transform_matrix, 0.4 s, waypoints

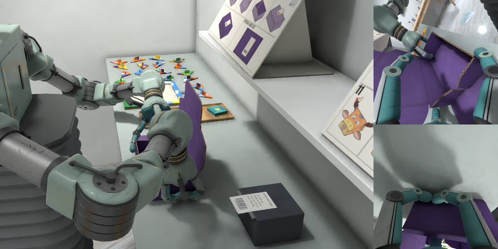R 488 -119 769, 12 27 -96, -89 46 1, 12, tips 0 -17 131, 3 -2 132, -18 11 133. L 448 66 842, 2 -94 -35, -87 16 -47, 142, tips 0 87 142, 51 -30 152, -79 -45 140. Base. Camera 381 -949 1386, 13 89 -44, 99 -14 1
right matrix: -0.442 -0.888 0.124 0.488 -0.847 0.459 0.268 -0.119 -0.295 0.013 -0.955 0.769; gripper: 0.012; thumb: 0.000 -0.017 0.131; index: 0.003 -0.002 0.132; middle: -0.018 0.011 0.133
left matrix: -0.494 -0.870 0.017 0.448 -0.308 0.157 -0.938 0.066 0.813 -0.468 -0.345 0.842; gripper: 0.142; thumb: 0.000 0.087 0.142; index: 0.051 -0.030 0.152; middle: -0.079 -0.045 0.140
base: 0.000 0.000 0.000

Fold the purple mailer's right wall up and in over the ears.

right matrix: -0.437 -0.891 0.123 0.488 -0.843 0.454 0.288 -0.118 -0.312 0.022 -0.950 0.769; gripper: 0.000; thumb: 0.000 -0.004 0.122; index: -0.017 -0.008 0.113; middle: 0.000 0.000 0.117
left matrix: -0.495 -0.869 0.012 0.448 -0.300 0.158 -0.941 0.064 0.816 -0.469 -0.339 0.841; gripper: 0.127; thumb: 0.000 0.083 0.144; index: 0.052 -0.030 0.152; middle: -0.075 -0.041 0.143
